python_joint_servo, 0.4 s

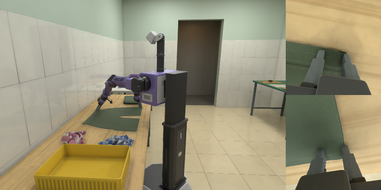R joints 95 35 60 97 -56 -91 47, 451 -177 18, -20 -15 -97, 63 -78 -1, 33. L joints 94 2 37 45 -65 -60 105, 714 189 21, 39 32 -86, 63 -77 0, 34. Torso joints 729. Base. Camera -878 1192 616, 67 -71 -24, -73 -69 -1
right.servo_j([1.661, 0.605, 1.047, 1.693, -0.974, -1.588, 0.819])
right.gripper.move(0.033)
left.servo_j([1.633, 0.044, 0.641, 0.793, -1.135, -1.052, 1.824])
left.gripper.move(0.034)
torso.move(0.729)
base.move(0.000, 0.000, 0.000)

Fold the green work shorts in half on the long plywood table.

right.servo_j([1.655, 0.598, 1.042, 1.683, -0.975, -1.588, 0.818])
right.gripper.move(0.030)
left.servo_j([1.610, 0.034, 0.646, 0.755, -1.124, -1.061, 1.803])
left.gripper.move(0.030)
